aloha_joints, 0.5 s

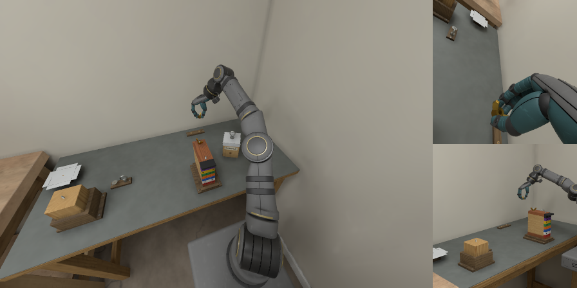R joints 33 56 78 37 -32 84 -46, 600 6 250, 0 0 -100, 56 83 0, 10, tips 12 28 104, 20 51 105, 5 50 105. Torso joints 474. Base. Camera 18 131 631, 68 -24 -69, -34 -94 0
[0.573, 0.978, 1.365, 0.650, -0.562, 1.474, -0.803, 0.12, 0.012, 0.028, 0.104, 0.020, 0.051, 0.105, 0.005, 0.050, 0.105, 0.474, 0.000, 0.000, 0.000]

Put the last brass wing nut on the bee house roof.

[0.570, 0.980, 1.364, 0.644, -0.563, 1.476, -0.805, 0.00, 0.013, 0.035, 0.103, 0.019, 0.047, 0.104, 0.005, 0.048, 0.104, 0.474, -0.099, 0.044, 0.002]
